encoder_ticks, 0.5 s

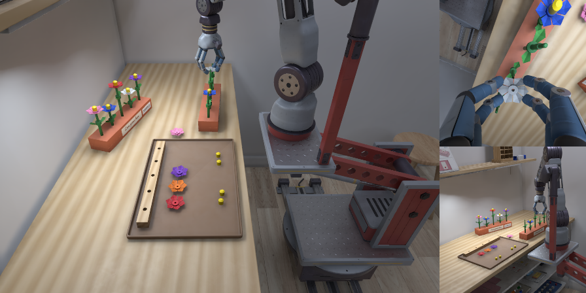R joints 43 10 125 0 45 -70, 600 -277 160, 0 0 -100, 88 47 0, 31, tips 18 -22 147, 18 25 146, -18 24 146, -18 -25 147. Torso joints 358. Base. Camera 576 927 658, -1 -80 -60, -100 1 1
2532,2164,3467,2045,2563,1249,31,18,-22,147,18,25,146,-18,24,146,-18,-25,147,358,0,0,2048

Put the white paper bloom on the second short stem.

2524,2157,3496,2045,2540,1218,28,18,-21,147,18,23,146,-18,24,146,-18,-24,147,358,0,0,2048
